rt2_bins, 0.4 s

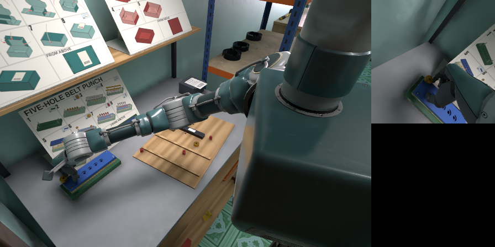R 656 -60 65, -1 -1 -100, 99 -14 -1, 17, tips 15 25 124, 15 72 126, 6 44 74, -10 40 66, -22 39 59. Base. Camera 141 265 736, 20 -73 -66, -96 -29 3

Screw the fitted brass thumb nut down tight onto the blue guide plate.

0 159 130 128 127 128 170 207 127 123 130 127 136 130 128 128 130 128 128 130 128 128 129 128 128 128
